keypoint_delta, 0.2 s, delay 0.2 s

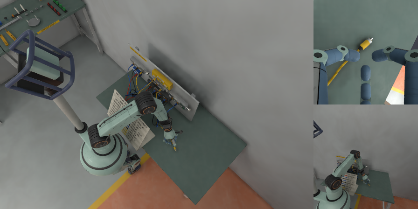R 96 1467 352, 27 82 -51, -64 -25 -73, 23, tips 0 -20 133, 17 10 132, -17 10 132. Base. Camera 2278, -2 90 43, 100 2 0

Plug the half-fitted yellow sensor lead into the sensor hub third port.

R511523490491500493491497494t500501500i500500500m500500500
